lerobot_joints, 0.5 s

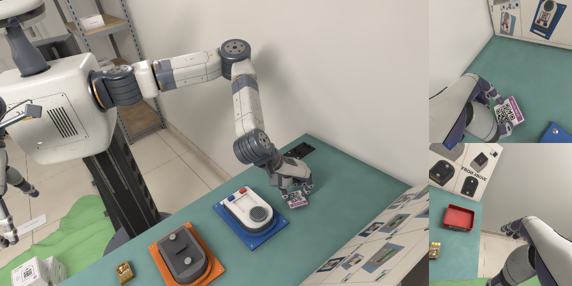R joints 111 16 -86 115 -105 96 -83, 450 36 267, 0 0 -100, 100 0 0, 96, tips 15 -12 123, 21 106 124, 4 106 125, -13 107 122, -28 104 102. L joints 88 96 -107 106 48 -82 112, 365 633 27, 0 0 -100, 3 -100 0, 20, tips 16 -22 124, 16 -70 125, 7 -45 63, -10 -42 57, -22 -42 52. Torso joints 633. Base. Camera 864 425 631, -81 2 -59, 15 97 -17
{"right_j1.pos": 110.6, "right_j2.pos": 15.7, "right_j3.pos": -85.8, "right_j4.pos": 114.6, "right_j5.pos": -104.5, "right_j6.pos": 96.2, "right_j7.pos": -82.5, "right_grip.pos": 100, "right_thumb_x.pos": 14.9, "right_thumb_y.pos": -12.0, "right_thumb_z.pos": 123.1, "right_index_x.pos": 21.1, "right_index_y.pos": 105.6, "right_index_z.pos": 124.2, "right_middle_x.pos": 3.9, "right_middle_y.pos": 106.3, "right_middle_z.pos": 125.3, "right_ring_x.pos": -12.5, "right_ring_y.pos": 106.7, "right_ring_z.pos": 121.6, "right_little_x.pos": -28.1, "right_little_y.pos": 104.4, "right_little_z.pos": 102.2, "left_j1.pos": 87.6, "left_j2.pos": 95.9, "left_j3.pos": -107.3, "left_j4.pos": 106.0, "left_j5.pos": 48.3, "left_j6.pos": -82.4, "left_j7.pos": 111.6, "left_grip.pos": 21, "left_thumb_x.pos": 15.8, "left_thumb_y.pos": -22.2, "left_thumb_z.pos": 124.1, "left_index_x.pos": 16.2, "left_index_y.pos": -69.5, "left_index_z.pos": 125.2, "left_middle_x.pos": 6.7, "left_middle_y.pos": -45.2, "left_middle_z.pos": 63.1, "left_ring_x.pos": -10.1, "left_ring_y.pos": -42.4, "left_ring_z.pos": 56.7, "left_little_x.pos": -22.1, "left_little_y.pos": -41.8, "left_little_z.pos": 51.7, "t1.pos": 633.3, "forward.pos": 0.0, "left.pos": 0.0, "turn_left.pos": 0.0}

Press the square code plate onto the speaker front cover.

{"right_j1.pos": 110.7, "right_j2.pos": 15.7, "right_j3.pos": -85.6, "right_j4.pos": 114.3, "right_j5.pos": -104.3, "right_j6.pos": 96.3, "right_j7.pos": -82.8, "right_grip.pos": 100, "right_thumb_x.pos": 14.9, "right_thumb_y.pos": -12.0, "right_thumb_z.pos": 123.1, "right_index_x.pos": 21.1, "right_index_y.pos": 105.6, "right_index_z.pos": 124.3, "right_middle_x.pos": 3.9, "right_middle_y.pos": 106.3, "right_middle_z.pos": 125.3, "right_ring_x.pos": -12.6, "right_ring_y.pos": 106.7, "right_ring_z.pos": 121.6, "right_little_x.pos": -28.2, "right_little_y.pos": 104.3, "right_little_z.pos": 102.2, "left_j1.pos": 93.7, "left_j2.pos": 105.7, "left_j3.pos": -100.5, "left_j4.pos": 115.3, "left_j5.pos": 49.7, "left_j6.pos": -78.5, "left_j7.pos": 85.0, "left_grip.pos": 5, "left_thumb_x.pos": 16.3, "left_thumb_y.pos": -33.2, "left_thumb_z.pos": 122.0, "left_index_x.pos": 17.4, "left_index_y.pos": -58.9, "left_index_z.pos": 123.0, "left_middle_x.pos": 6.7, "left_middle_y.pos": -45.3, "left_middle_z.pos": 62.4, "left_ring_x.pos": -10.2, "left_ring_y.pos": -42.5, "left_ring_z.pos": 56.5, "left_little_x.pos": -21.8, "left_little_y.pos": -41.8, "left_little_z.pos": 51.9, "t1.pos": 631.3, "forward.pos": 0.1, "left.pos": 0.1, "turn_left.pos": 0.0}
